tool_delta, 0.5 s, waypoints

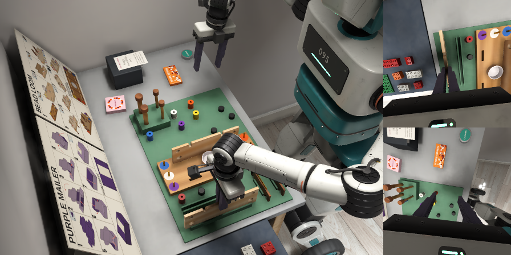R 54 960 1059, -13 99 -6, 91 15 38, 70. L 85 1027 560, 0 100 0, -39 0 92, 7. Base. Camera 1114, 0 78 63, 100 0 0

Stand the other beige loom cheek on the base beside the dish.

L494517458500500500493 B500500500
